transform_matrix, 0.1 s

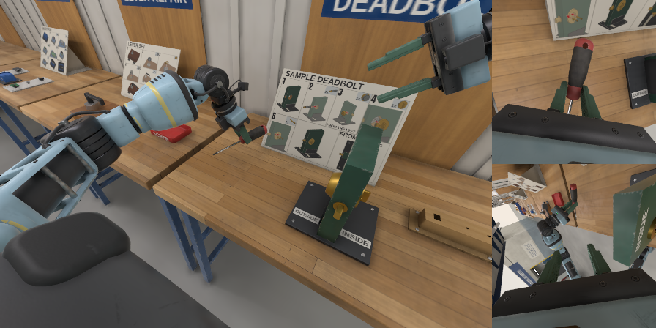R 613 31 365, -15 81 -56, -5 -57 -82, 50. L 646 335 124, 33 -26 -91, -42 -90 11, 25. Base. Camera 173 44 491, 65 39 -65, 52 -86 0
right matrix: 0.987 -0.052 -0.154 0.613 0.097 -0.573 0.814 0.031 -0.131 -0.818 -0.560 0.365; gripper: 0.050
left matrix: 0.844 -0.424 0.328 0.646 -0.350 -0.899 -0.261 0.335 0.406 0.106 -0.908 0.124; gripper: 0.025
base: 0.000 0.000 0.000

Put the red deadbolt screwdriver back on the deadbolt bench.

right matrix: 0.987 -0.049 -0.152 0.614 0.097 -0.571 0.815 0.030 -0.127 -0.819 -0.559 0.368
left matrix: 0.910 -0.216 0.355 0.656 -0.182 -0.975 -0.127 0.376 0.373 0.051 -0.926 0.089; gripper: 0.000
